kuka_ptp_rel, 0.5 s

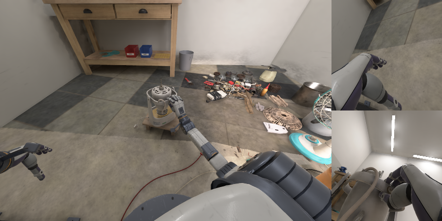R joints 5 24 0 84 -165 -37 -170, 631 -355 328, 100 7 -1, 1 1 100, 4, tips 17 35 123, 22 55 125, 2 52 124, -13 59 120, -28 62 109. L joints 27 40 -12 122 36 -99 29, 520 278 331, 0 0 -100, -100 0 0, 96, tips 15 12 123, 21 -106 124, 4 -106 125, -13 -107 122, -28 -104 102. Torso joints 53. Base. Head -30 42. Camera 122 -41 772, 64 -37 -67, -50 -87 0

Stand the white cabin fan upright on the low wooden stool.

R: PTP_REL {A1 -0.67, A2 0.18, A3 0.87, A4 2.75, A5 0.37, A6 1.92, A7 -0.45}
R: GRIP(21.5)
R: SET_thumb({thumb_x -1.6, thumb_y -40.7, thumb_z 13.8})
R: SET_index({index_x 1.7, index_y 30.0, index_z 8.9})
R: SET_middle({middle_x -3.1, middle_y 21.9, middle_z 4.9})
R: SET_ring({ring_x -0.6, ring_y 15.0, ring_z 1.7})
R: SET_little({little_x -1.2, little_y 12.4, little_z 1.1})
L: PTP_REL {A1 -0.07, A2 0.03, A3 0.09, A4 0.07, A5 0.04, A6 0.04, A7 0.01}
